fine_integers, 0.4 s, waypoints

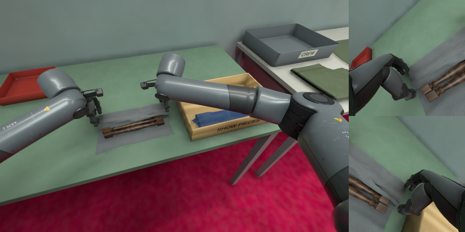R 614 41 64, -15 -7 -99, 95 27 -16, 54, tips 17 12 124, 27 81 125, 6 83 125, -16 82 121. L 541 305 61, -15 -5 -99, -95 -28 16, 56, tips 17 -11 124, 27 -83 125, 6 -83 125, -16 -84 121. Base. Head 0 49. Camera 129 0 536, 66 0 -75, 0 -100 0
61417,4062,6379,-18413,-24421,2193,5361,1658,1182,12380,2669,8133,12463,560,8254,12460,-1575,8215,12081,54090,30524,6117,24065,-17969,-1379,5567,1663,-1063,12358,2680,-8253,12476,560,-8308,12483,-1587,-8352,12099,0,0,0,18,8493

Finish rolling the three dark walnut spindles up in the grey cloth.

61408,3913,5296,-18935,-25124,1569,5391,1659,1127,12380,2680,8102,12463,560,8274,12455,-1588,8169,12079,54216,30485,5242,24617,-18384,-649,5561,1671,-1022,12358,2699,-8197,12476,560,-8250,12481,-1624,-8363,12099,-1,2,-2,29,8482
